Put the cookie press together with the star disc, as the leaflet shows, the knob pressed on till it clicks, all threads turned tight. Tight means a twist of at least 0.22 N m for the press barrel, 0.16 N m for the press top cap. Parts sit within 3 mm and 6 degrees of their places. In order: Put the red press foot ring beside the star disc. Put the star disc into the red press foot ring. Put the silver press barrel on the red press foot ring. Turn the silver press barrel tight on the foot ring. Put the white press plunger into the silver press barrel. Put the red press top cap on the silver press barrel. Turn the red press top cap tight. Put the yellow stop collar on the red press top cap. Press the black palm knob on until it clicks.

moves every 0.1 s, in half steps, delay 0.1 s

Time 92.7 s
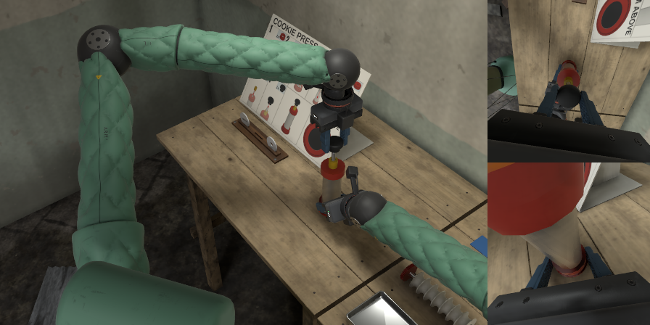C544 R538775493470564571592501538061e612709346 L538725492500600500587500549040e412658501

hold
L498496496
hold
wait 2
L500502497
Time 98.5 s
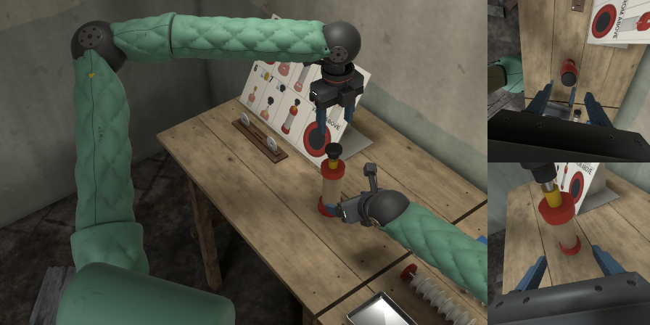C544 R544757476471564571592500538087e618696328 L538709492501600500587499548062e411654498

hold
hold
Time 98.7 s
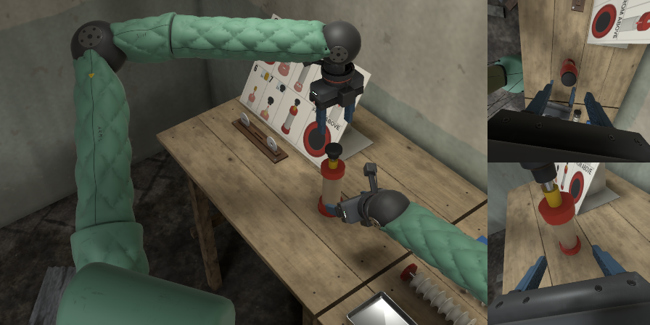C544 R544757476471564571592500538087e618696328 L538709492501600500587499548062e411654498

done
